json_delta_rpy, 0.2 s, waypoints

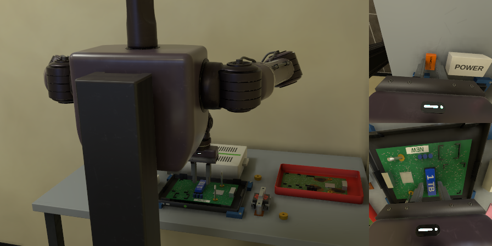R 402 -45 889, 0 0 -100, 1 100 0, 37. L 311 144 859, -1 0 -100, 100 -1 -1, 25. Base. Camera -855 -374 1503, 91 28 -30, 28 -96 -3

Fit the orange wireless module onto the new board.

{"right": {"position": {"x": -6.7, "y": -29.5, "z": 20.4}, "rotation": {"roll": -0.1, "pitch": 0.0, "yaw": -0.1}, "grip": 0.45}, "left": {"position": {"x": 0.6, "y": -3.8, "z": 22.2}, "rotation": {"roll": 0.1, "pitch": 0.0, "yaw": 0.0}, "grip": 0.15}, "base": {"forward": -0.1, "left": -0.1, "turn_left": 0.0}}
